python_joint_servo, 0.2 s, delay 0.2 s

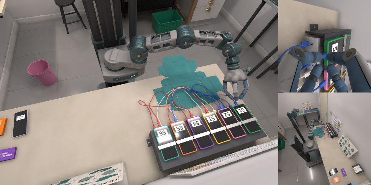R joints -65 -6 61 41 61 35 59, 561 597 946, 77 1 -64, 46 -71 54, 20, tips 0 -20 157, 19 0 158, 0 19 158, -19 0 158. Torso joints 521. Base. Camera 779 -63 1668, -48 16 -86, 29 96 2
arm.servo_j([-1.129, -0.097, 1.057, 0.720, 1.069, 0.612, 1.029])
arm.gripper.move(0.020)
arm.move_thumb(0.000, -0.020, 0.157)
arm.move_index(0.019, 0.000, 0.158)
arm.move_middle(0.000, 0.019, 0.158)
arm.move_ring(-0.019, 0.000, 0.158)
torso.move(0.521)
base.move(0.000, 0.000, 0.000)

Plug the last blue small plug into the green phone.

arm.servo_j([-1.157, -0.156, 0.875, 0.897, 1.176, 0.632, 1.026])
arm.gripper.move(0.021)
arm.move_middle(0.000, 0.019, 0.157)
arm.move_ring(-0.020, 0.000, 0.158)
base.move(0.000, 0.000, 0.002)
